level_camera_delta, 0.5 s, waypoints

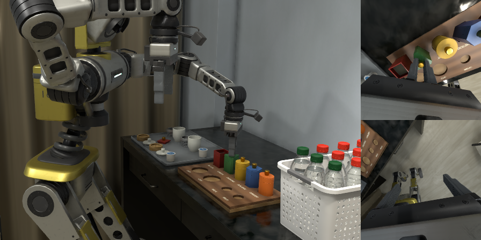R -35 184 1010, 0 100 0, -15 0 -99, 110. L 198 479 1486, 0 100 0, -29 0 -96, 15. Base. Camera 576, 1 24 97, 100 -2 0

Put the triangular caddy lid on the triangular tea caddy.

L500500500500500500511 B500500500
